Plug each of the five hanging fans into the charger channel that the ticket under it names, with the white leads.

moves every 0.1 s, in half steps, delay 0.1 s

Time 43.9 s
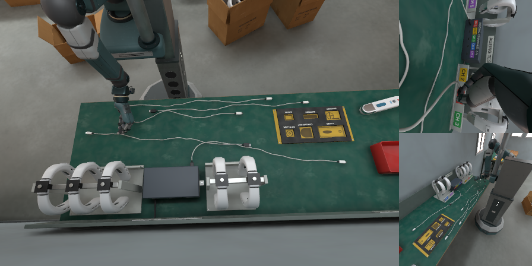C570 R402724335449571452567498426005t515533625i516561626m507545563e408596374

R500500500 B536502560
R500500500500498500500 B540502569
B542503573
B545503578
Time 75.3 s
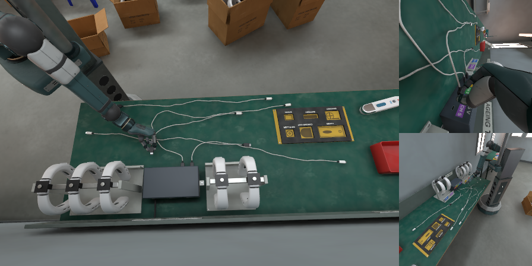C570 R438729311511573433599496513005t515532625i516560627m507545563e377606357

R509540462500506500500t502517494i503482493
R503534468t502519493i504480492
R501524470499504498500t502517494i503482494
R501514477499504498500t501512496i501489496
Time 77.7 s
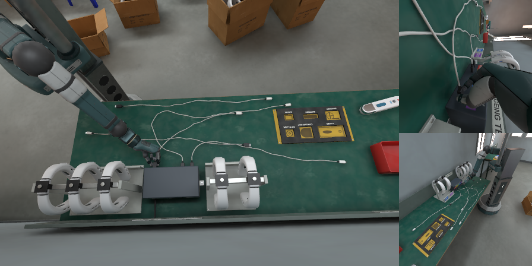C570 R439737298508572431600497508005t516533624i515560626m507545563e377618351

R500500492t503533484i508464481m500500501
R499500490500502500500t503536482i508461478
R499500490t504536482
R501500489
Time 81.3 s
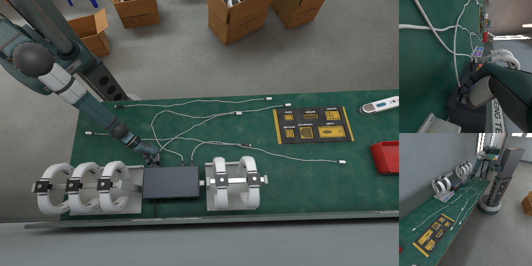C570 R439737296507572431600497507007t514532624i515561627m507545563e377618351

Rt500492500i499509499m500499505
Rt501493500i500506499m500499504
Rt501497500i500503499m499499507
Rm499500504
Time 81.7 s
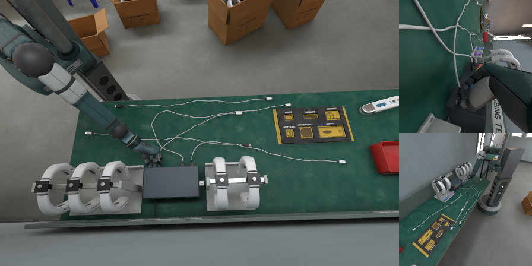C570 R440738296507572431600497507016t514525624i515568626m507544566e377618351

Ri500499500m500501504
R499496503t500501500m500500502
R497486511m500500502
R496474522500498500500m500500502
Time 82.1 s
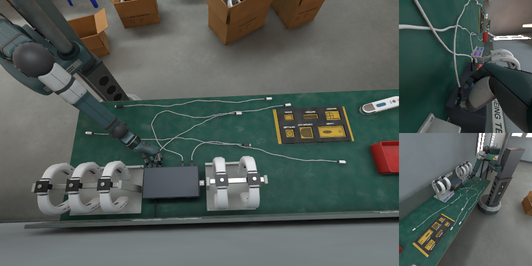C570 R439737296508572431600497507016t515525624i515568625m506544571e377617351

R497466530500496500500m500500502
R496464535500496500500t500499500i500501500m500500502
R495466545500494500500
R497468558500492500500m500500502
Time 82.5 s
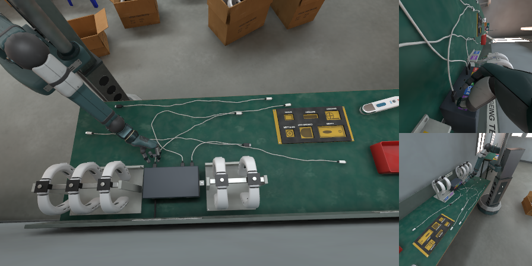C570 R439731302509572431599496510016t515525624i515568625m506544573e376611354

R499474570500490500500
R494478575501488502500m500500501
R476480570495486504500
R462482560491486505500
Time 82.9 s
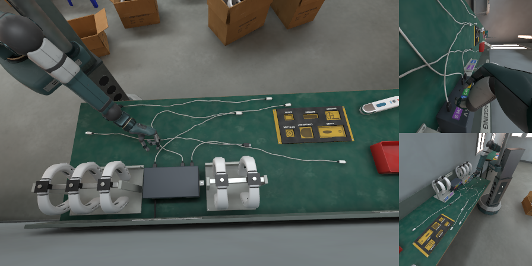C570 R438724318515572432598497518017t515525624i515569626m506544574e377601361

R469488535
hold
R500500500
hold
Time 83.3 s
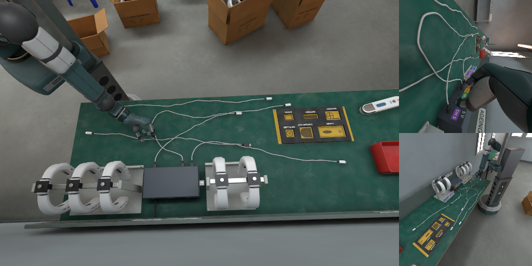C570 R433722324517570430597500523017t515525624i515569626m506544574e376598363

hold
B497500497
R500500500 B491500491
B484500484
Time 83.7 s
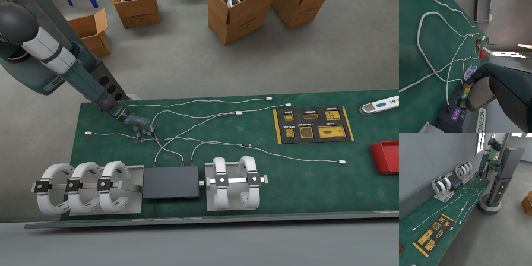C570 R433723324516570430597500522017t515525624i515569626m506544574e377598364

B477500478
B470501472
R500500500 B464501466
B459501461
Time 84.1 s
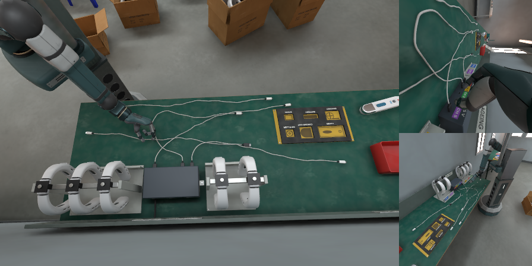C570 R433723324512570429599500517017t515525624i515569626m506544574e379598367

R500500500 B454502457
R497500499 B448502450
B443503447
B439503443
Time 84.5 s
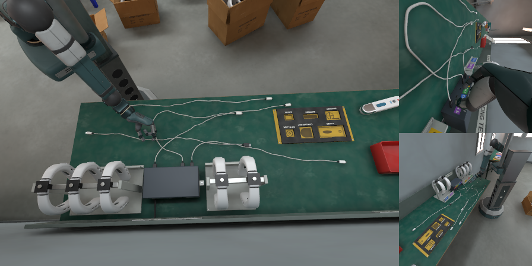C570 R434723324502570428600500502017t515525624i515569626m506544574e388598375

B435504439
B432504437
B430504435
B428505433
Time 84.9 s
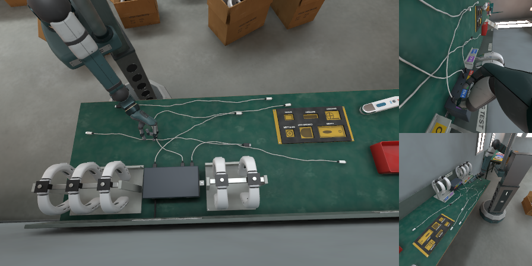C570 R435723325488570429599500483017t515525624i515569626m506544574e400598384

B426505430
B425505431
B425505431
B426505430
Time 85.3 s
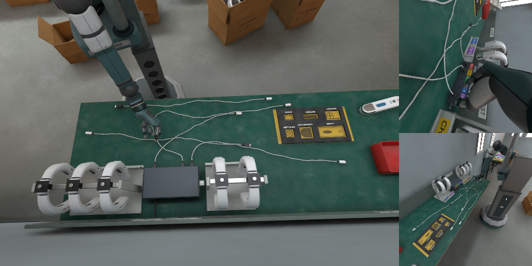C570 R437723325474570433593500463017t515525624i515569626m506544574e415598390

B427505432
R497500499 B429505433
B431505435
B434504439
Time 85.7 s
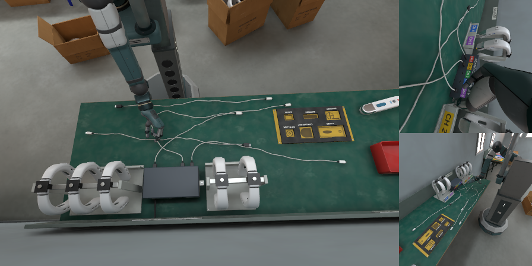C570 R438723325461570440583500445017t515525624i515569626m506544574e429598393

B437504443
B441504445
R500500500 B445503449
B450503456
